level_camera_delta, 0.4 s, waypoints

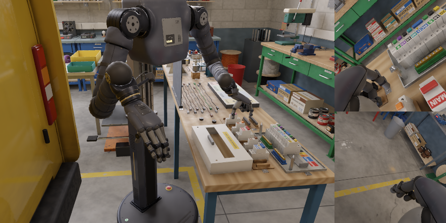R -46 381 599, 0 100 0, 73 0 -68, 96, tips 15 -12 123, 21 106 124, 4 106 125, -13 107 122, -28 104 102. L 387 551 1155, 1 100 1, -99 1 -10, 52, tips 15 -1 124, 15 -92 125, 7 -44 75, -10 -40 66, -21 -39 60. Base. Camera 664, 0 41 91, 100 0 0

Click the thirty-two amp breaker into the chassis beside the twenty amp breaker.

R500500500t500500500 L499533501500501501479t500485500i500517500m500500500r500500500l500500500
